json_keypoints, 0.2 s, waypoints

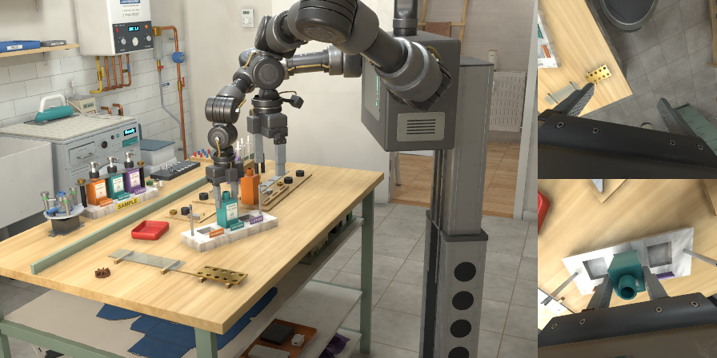R 551 -113 101, 0 0 -100, -78 -62 0, 50. L 420 291 335, 0 0 -100, -39 92 0, 110. Base. Camera 430 1583 709, -1 -95 -30, -100 2 -3
{"right": {"points": [550.7, -112.2, 221.2, 578.2, -90.9, 101.2, 523.5, -134.1, 101.2]}, "left": {"points": [419.7, 290.6, 455.0, 394.8, 350.6, 335.0, 445.3, 230.8, 335.1]}, "base": [0.0, 0.0, 0.000]}

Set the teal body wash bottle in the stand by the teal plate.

{"right": {"points": [550.9, -112.1, 220.0, 584.3, -86.2, 100.0, 517.9, -138.7, 100.1]}, "left": {"points": [420.1, 290.7, 455.0, 395.1, 350.6, 334.9, 445.6, 230.8, 335.0]}}
